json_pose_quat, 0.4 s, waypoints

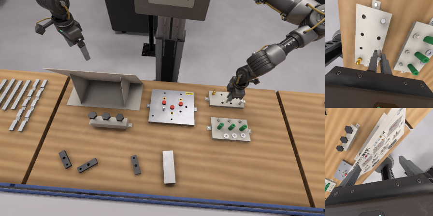R 429 -359 334, 0 0 -100, -56 -83 0, 110. L 401 382 86, 0 -1 -100, 100 7 0, 11. Base. Camera 942 57 857, -48 -4 -88, -14 99 3
{"right": {"position": [0.429, -0.359, 0.334], "rotation": [0.001, -0.955, 0.295, -0.001], "gripper": 0.110}, "left": {"position": [0.401, 0.382, 0.086], "rotation": [0.003, 0.684, 0.730, 0.000], "gripper": 0.011}, "base": [0.000, 0.000, 0.000]}

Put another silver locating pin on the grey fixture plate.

{"right": {"position": [0.430, -0.360, 0.333]}, "left": {"position": [0.453, 0.237, 0.098], "rotation": [0.003, 0.684, 0.730, -0.001], "gripper": 0.000}}
